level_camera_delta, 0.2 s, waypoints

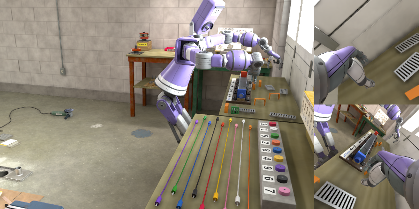R 565 477 1801, 2 100 3, 24 -4 97, 28, tips 15 25 125, 23 68 125, 7 68 126, -10 40 66. L 937 468 2414, 0 100 0, -93 0 37, 67, tips 15 -6 124, 24 -88 126, 6 -88 126, -10 -40 66. Base. Camera 1499, 0 31 95, 100 0 0

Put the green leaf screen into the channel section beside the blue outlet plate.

R500500500500500500499t500499500i500500500m500500500r500500500 L500500500500500500501t500500500i500500500m500500500r500500500 B512469500
